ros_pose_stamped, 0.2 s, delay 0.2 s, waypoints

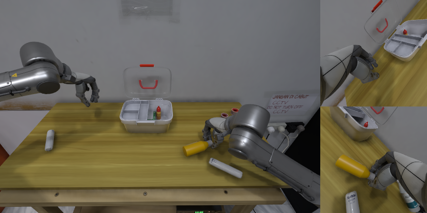R 576 -157 781, 0 0 -100, 93 36 0, 19, tips 15 32 134, 26 68 136, 6 66 135, -11 44 64. L 635 331 911, 0 0 -100, -96 27 0, 18, tips 16 -34 134, 25 -68 136, 6 -68 136, -11 -44 72. Base. Head 5 37. Camera 142 8 1275, 80 7 -60, 9 -100 0
right_pose: {position: {x: 0.5764, y: -0.1567, z: 0.7806}, orientation: {x: 0.564, y: 0.826, z: 0.000, w: 0.001}}
right_gripper: {position: 0.0191}
right_thumb: {thumb_x: 0.0155, thumb_y: 0.0319, thumb_z: 0.1342}
right_index: {index_x: 0.0259, index_y: 0.0679, index_z: 0.1360}
right_middle: {middle_x: 0.0063, middle_y: 0.0665, middle_z: 0.1347}
right_ring: {ring_x: -0.0105, ring_y: 0.0441, ring_z: 0.0642}
left_pose: {position: {x: 0.6348, y: 0.3313, z: 0.9113}, orientation: {x: 0.603, y: -0.798, z: -0.001, w: 0.001}}
left_gripper: {position: 0.0175}
left_thumb: {thumb_x: 0.0158, thumb_y: -0.0339, thumb_z: 0.1343}
left_index: {index_x: 0.0253, index_y: -0.0678, index_z: 0.1358}
left_middle: {middle_x: 0.0064, middle_y: -0.0676, middle_z: 0.1356}
left_ring: {ring_x: -0.0106, ring_y: -0.0436, ring_z: 0.0715}
base: {forward: 0.0000, left: 0.0000, turn_left: 0.000}
head: {pan: 0.087, tilt: 0.641}

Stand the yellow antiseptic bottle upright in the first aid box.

right_pose: {position: {x: 0.5655, y: -0.1298, z: 0.8329}, orientation: {x: 0.563, y: 0.826, z: 0.000, w: 0.000}}
right_gripper: {position: 0.0041}
right_thumb: {thumb_x: 0.0163, thumb_y: 0.0388, thumb_z: 0.1322}
right_index: {index_x: 0.0254, index_y: 0.0636, index_z: 0.1347}
right_middle: {middle_x: 0.0064, middle_y: 0.0656, middle_z: 0.1347}
right_ring: {ring_x: -0.0105, ring_y: 0.0448, ring_z: 0.0634}
left_pose: {position: {x: 0.6348, y: 0.3315, z: 0.9113}, orientation: {x: 0.603, y: -0.798, z: -0.001, w: 0.001}}
left_gripper: {position: 0.0177}
left_thumb: {thumb_x: 0.0162, thumb_y: -0.0336, thumb_z: 0.1344}
left_index: {index_x: 0.0254, index_y: -0.0680, index_z: 0.1358}
left_middle: {middle_x: 0.0064, middle_y: -0.0678, middle_z: 0.1356}
left_ring: {ring_x: -0.0109, ring_y: -0.0427, ring_z: 0.0712}
base: {forward: -0.0001, left: 0.0000, turn_left: 0.000}
head: {pan: 0.085, tilt: 0.641}
